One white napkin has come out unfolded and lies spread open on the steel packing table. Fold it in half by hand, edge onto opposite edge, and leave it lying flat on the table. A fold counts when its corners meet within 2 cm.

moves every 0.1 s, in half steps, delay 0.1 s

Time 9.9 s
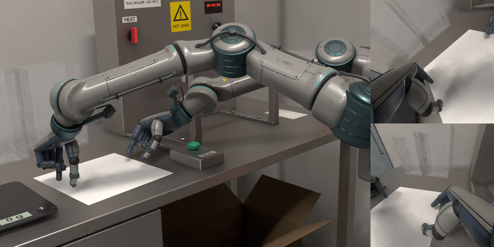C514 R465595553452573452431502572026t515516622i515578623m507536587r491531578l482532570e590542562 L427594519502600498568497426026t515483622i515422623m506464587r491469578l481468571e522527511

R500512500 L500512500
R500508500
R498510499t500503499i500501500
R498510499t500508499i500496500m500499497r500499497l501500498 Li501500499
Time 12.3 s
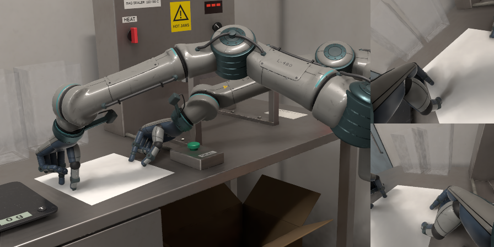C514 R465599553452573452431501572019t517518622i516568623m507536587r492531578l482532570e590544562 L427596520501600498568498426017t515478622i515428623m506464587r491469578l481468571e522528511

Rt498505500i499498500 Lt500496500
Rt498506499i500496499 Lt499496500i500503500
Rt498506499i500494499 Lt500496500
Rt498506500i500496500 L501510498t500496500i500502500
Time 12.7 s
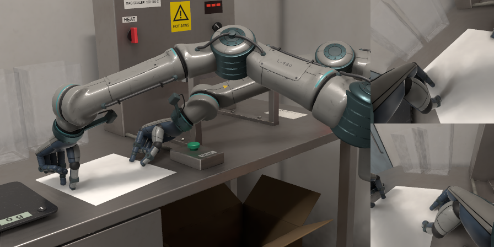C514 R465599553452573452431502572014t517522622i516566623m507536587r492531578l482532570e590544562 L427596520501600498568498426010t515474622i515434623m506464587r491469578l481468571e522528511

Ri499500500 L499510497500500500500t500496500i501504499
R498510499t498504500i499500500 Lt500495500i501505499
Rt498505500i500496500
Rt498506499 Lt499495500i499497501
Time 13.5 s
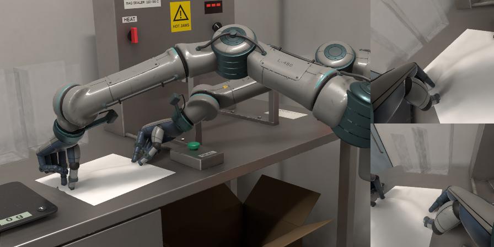C514 R466599553452573452431502572001t518531622i516559622m507536587r492531578l482532570e590544562 L428596520501600498568498426004t515469623i515435623m506464587r491469578l481468571e522527511

Rt497504500i500498499 Lt500493499i500505499
Rt497505500i500497499 Lt500493499
Rt497506500 Li499497501
Rt497506500i500501501 Lt500495500
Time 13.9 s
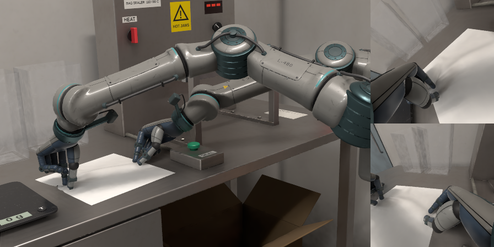C514 R466599553452573451431502572000t518535622i517555621m507536587r492531578l482532570e590544562 L428596520501600498568498426000t515463622i516440622m506464587r491469578l481468571e522527511

Rt497506499 Lt500495500i500502500
Rt496506499i500500501 Lt500494499
R496510501t496505499i500497499 L496510501t500493499
Rt496504498 Lt500492499i501505499
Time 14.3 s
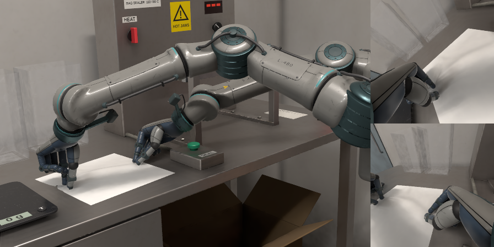C514 R466599553452573451431502572000t519540622i517556621m507536587r492531578l482532570e590544562 L428596520501600498568498426000t515462623i516440622m506463587r491469578l481468571e522527511

R497510501t497509497i501493498m500499496r500499496l501500497
Rt497510496i501492498m500498496l502499496 Lt500492499i501504499
Rm500498496r500499496 Lt500491498i501504499
Rt496510496i501492497m500498496r500499496l501499496 Li501504499
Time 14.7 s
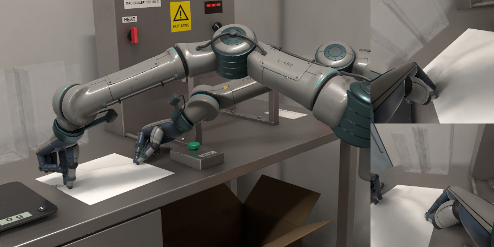C514 R466599553452573451430502572000t520542622i517553620m507536584r492531576l482532568e590544562 L428595520501600498568498426000t515460624i517445621m506463588r491469578l481468571e522527511

Rm500498496r500499496l501499496 L497512501i500503499
R497510501m500498496r500499496l501499496 Li500504499
Rm500499496r500499496l501500496 L497510501t500491496i500503499m500502498r500500499l501500500
Rm500499496r500499496l501500496 Lt501486494i501507497m500502496r501501496l501500497
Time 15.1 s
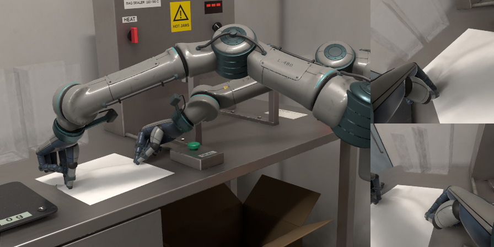C514 R466599553452573451430502572000t520542622i517553620m506534581r492529572l484530562e590544562 L428595520501600498568498426000t515460624i517448620m506462588r491469578l481468571e522527511

Rt496510496m500499496r500499496 Lt501485494i502508497l502501496
Rm500499496r500499496l500500498 Lm500502496r500501496
Lm500501497r500501497l501500497
R496498499t496506498i501496499m501500500r500500499l500501501 L497500501501498498500t500490496i500503499l501500499
R496486499t496500499i500502500m500502505r499502505l500501505 L497492501t500497497i499499500m500502499r500500501l500499502
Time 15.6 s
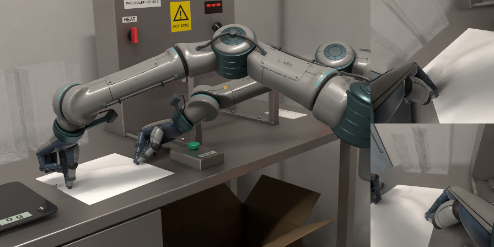C514 R466599553452573451430502572000t520542622i517553620m506533576r492528567l483530558e590544562 L428596520501600498568498426000t515459623i519449620m506462586r492470574l482469567e522527511

R498486499t496483500i498517502m500502506r499501506l499501511 L498492499t500514499i498484503m500501500r500499503l500500504
Rt497470500i498529502l499501507 L501494498t499528500i497471503
Rt498468500i498530501m500501503r500501503 Lt499533500i497468502m500500501r500499502l500499502
R500500500m500501503r500501503l500501502 Lm500500502l500499502
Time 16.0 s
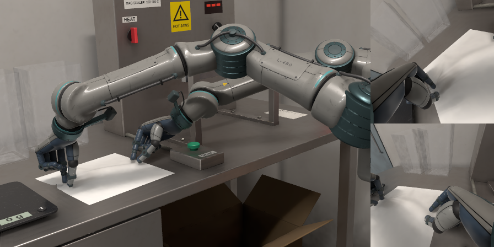C514 R465597553452573452431502572006t516530622i516568622m507534581r491529574l482531566e590543562 L428594520502600499568498427006t515469623i517435623m506463585r492469577l482469569e523527511

Rm500501503l500501502 Lt500511499m500500501
R500500500m500501505r500501503l500501502
Rr500501502l500501502
Rl500500503 Li500499500
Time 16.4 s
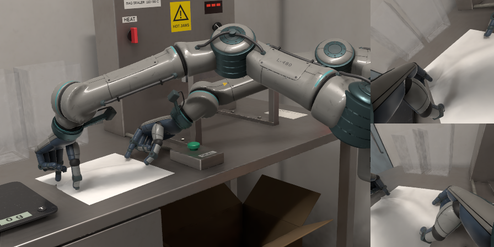C514 R465597553452573452431502572038t515508622i515587622m507536585r491531577l482532568e590543563 L427594520502600499568498427039t515492622i515414623m506463587r492469578l482468570e523527511

hold
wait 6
R500504500500502500500 L501504498
R502514501501502503500 L501514496499500502500
R502520501501502503500 L503520497501502503500
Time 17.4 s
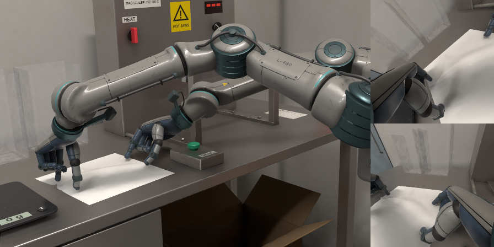C514 R465597553452573452431502572038t515508622i515587622m507536587r491531578l482532570e590543562 L428595520502600499568498427039t515492622i515413622m506463587r492469578l482468570e523527511

R499516502 L502516501
L500514500
Rt497501500 Lt501500500
hold
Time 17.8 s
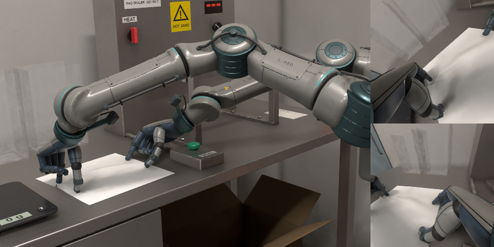C514 R466599553450573452431501573039t518508622i516587622m507536587r491531578l482532570e590543562 L428596519500600499568499426039t514492622i515413622m506463587r492469578l482468570e522527511

Rt496501500
R498514499t495501501 Li501501500
Lt502500500
R496512499t494501501
Ri498499500
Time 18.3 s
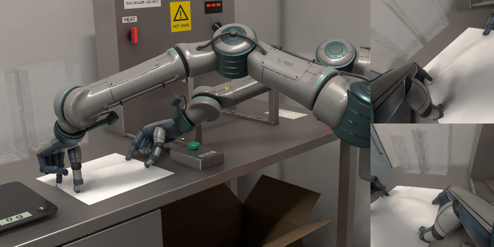C514 R466599553450573452431501573038t518508622i516587622m507536587r491531578l482532570e590543562 L428596519500600499568499426039t514492622i515412622m506463587r492469578l482468570e522527511

Rt493501500i498498500
Rt493501499i499497500 Lt502500501
Rt492501499i499495500
Ri499494500
Rt493504499i500488501 Lt502497500i500505501
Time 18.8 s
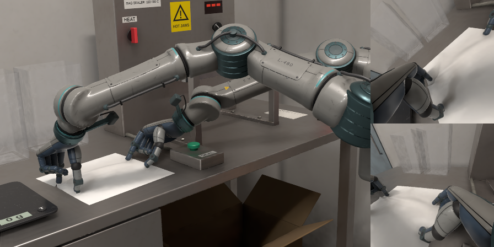C514 R466599553450572452432501573039t517508622i515587622m507536587r491531578l482532570e590543562 L428596519500600499568499426039t515492622i515412622m506463587r492469578l482468570e522527511

Rt493505499i500487501 Li500506501
Rt496505500i500495501 Lt501497500
Rt498504500i499501500
R498512499 Lt500498500i500503500
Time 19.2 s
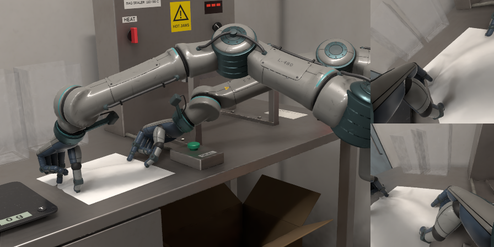C514 R466599553450572453432501573034t516509622i516578623m507536587r491531578l482532570e590543562 L428596519500600499568499426037t515491622i515415623m506463587r492469578l482468570e522527511

Rt498503500i499505499
Rt498504500i499499500m500500499r500500498l501500500 L498516499t500497500
Rt499509500i500494500m500498496r500499496l501499496 Lt500500501i500501500
R496514501t498508499i500493500l502499496 L498514499t500495500i500506500m500501498r500501498l501500499
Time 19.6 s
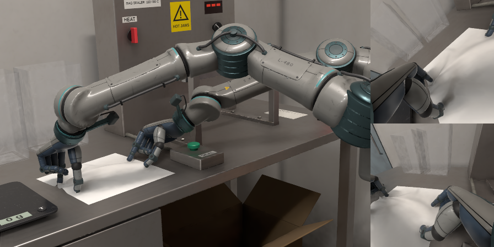C514 R466599553450573453431501573032t517511622i516580623m507536587r491531578l482532570e590542562 L428596519500600500568500426035t515490622i515416623m506463587r492469578l482468570e522527511

Rt498507499m500498496r500499496l502499496 Lt501491499i501510500m500502496r500501496l502501496
Rt498505499m500498496r500499496l502500496 Lt501490499i501511500
Ri499494500m500498496r500499496l501499496 Lt501491499i501509500m501502496r500501496l502501496
Rm500499496r500499496l501499496 Li501509500m501502496r500501496l502500496
